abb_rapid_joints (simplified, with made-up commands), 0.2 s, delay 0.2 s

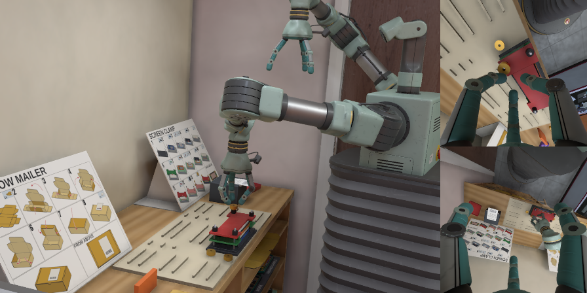R joints 132 9 -81 78 -107 144 113, 381 2 512, 0 0 -100, 0 100 0, 142, tips 0 -82 147, 71 41 147, -71 41 147. L joints 107 47 -120 117 -111 82 -124, 438 242 116, 1 0 -100, -97 -23 -1, 29, tips 0 22 146, 19 -11 147, -19 -12 146. Torso joints 411. Base. Camera -282 1517 577, 51 -84 -20, -85 -53 6
T_ROB_R: MoveAbsJ [131.9,9.0,-80.8,77.9,-107.2,143.9,113.2], v10, fine, tool0;
T_ROB_R: g_MoveTo 142.1;
T_ROB_R: Set_thumb [0.0,-81.8,146.7];
T_ROB_R: Set_index [70.7,40.8,146.7];
T_ROB_R: Set_middle [-70.7,40.8,146.7];
T_ROB_L: MoveAbsJ [107.2,47.3,-120.2,117.2,-111.3,82.1,-123.5], v10, fine, tool0;
T_ROB_L: g_MoveTo 28.8;
T_ROB_L: Set_thumb [0.0,22.2,146.5];
T_ROB_L: Set_index [19.4,-11.1,146.6];
T_ROB_L: Set_middle [-19.3,-11.7,146.0];
Set_torso [411.5];
Set_base [0.0,0.0,0.0];

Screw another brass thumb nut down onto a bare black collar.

T_ROB_R: MoveAbsJ [131.7,9.1,-80.7,78.1,-107.2,143.9,113.3], v10, fine, tool0;
T_ROB_L: MoveAbsJ [103.8,55.3,-114.8,120.2,-116.3,88.8,-70.5], v200, fine, tool0;
T_ROB_L: g_MoveTo 30.7;
T_ROB_L: Set_thumb [0.0,23.2,146.5];
T_ROB_L: Set_index [20.2,-11.4,147.0];
T_ROB_L: Set_middle [-20.0,-11.9,146.5];
Set_base [0.1,0.0,0.0];
